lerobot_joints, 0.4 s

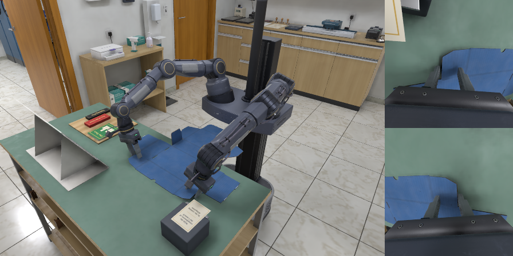R joints 8 76 6 33 -6 71 -4, 683 -183 22, 0 34 -94, -1 -94 -34, 40. L joints 9 78 17 32 -18 71 0, 686 165 22, 0 -34 -94, 0 -94 34, 40. Torso joints 575. Base. Camera 1247 634 770, -65 -55 -53, -65 76 0
{"right_j1.pos": 7.9, "right_j2.pos": 76.0, "right_j3.pos": 5.5, "right_j4.pos": 33.1, "right_j5.pos": -5.6, "right_j6.pos": 70.6, "right_j7.pos": -4.4, "right_grip.pos": 36, "left_j1.pos": 9.1, "left_j2.pos": 77.6, "left_j3.pos": 16.7, "left_j4.pos": 32.1, "left_j5.pos": -17.5, "left_j6.pos": 71.3, "left_j7.pos": 0.0, "left_grip.pos": 37, "t1.pos": 574.9, "forward.pos": 0.0, "left.pos": 0.0, "turn_left.pos": 0.0}

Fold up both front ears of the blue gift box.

{"right_j1.pos": 6.5, "right_j2.pos": 73.6, "right_j3.pos": 6.6, "right_j4.pos": 33.7, "right_j5.pos": -4.4, "right_j6.pos": 73.0, "right_j7.pos": -3.4, "right_grip.pos": 36, "left_j1.pos": 7.9, "left_j2.pos": 75.2, "left_j3.pos": 18.0, "left_j4.pos": 33.0, "left_j5.pos": -15.9, "left_j6.pos": 73.1, "left_j7.pos": 0.9, "left_grip.pos": 36, "t1.pos": 574.5, "forward.pos": 0.0, "left.pos": 0.0, "turn_left.pos": 0.0}
